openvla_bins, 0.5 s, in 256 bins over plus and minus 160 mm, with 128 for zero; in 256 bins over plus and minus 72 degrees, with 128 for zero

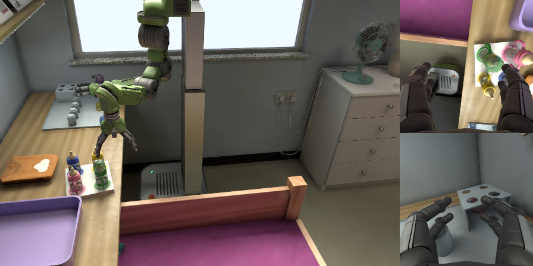R -765 -271 2023, -99 4 10, 7 -40 91, 54, tips 18 -35 147, 18 35 147, -18 35 147, -18 -35 147. L -341 67 1324, -3 84 54, -97 11 -23, 126, tips 18 74 147, 18 -74 147, -18 -74 147, -18 74 147. Base. Camera 977, 3 -84 -54

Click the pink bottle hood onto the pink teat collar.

93 126 130 129 126 133 108 128 128 128 128 128 128 128 128 128 128 128 128 128 128 128 128 128 128 255 128 128 128 128 128 128 128 128 128 128 128 128 128 128 128
